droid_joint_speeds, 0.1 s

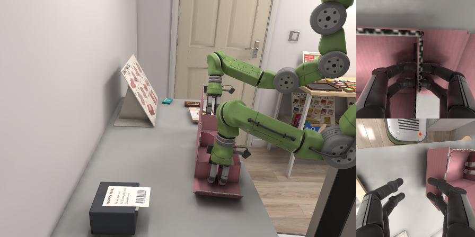R joints 21 -21 68 57 147 144 21, 448 -234 91, 0 41 -91, 2 91 41, 50, tips 18 -33 147, 18 33 146, -18 33 147, -18 -33 147. L joints -14 -5 16 95 136 124 59, 452 112 0, 10 -1 -99, 2 100 0, 0, tips 18 11 128, 18 -4 128, -18 -7 130, -18 7 130. Torso joints 743. Base. Camera 563 852 543, 3 -92 -40, -100 -6 6

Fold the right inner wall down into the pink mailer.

[-0.33, -0.08, -0.07, 0.25, 0.17, 0.00, 0.40, 0.61, 0.000, 0.000, 0.000, 0.000, 0.000, 0.000, 0.000, 0.000, 0.000, 0.000, 0.000, 0.000, 0.00, 0.00, 0.00, 0.00, 0.00, 0.00, 0.00, 1.00, 0.000, 0.000, 0.000, 0.000, 0.000, 0.000, 0.000, 0.000, 0.000, 0.000, 0.000, 0.000, 0.000, 0.000, 0.000, 0.00]
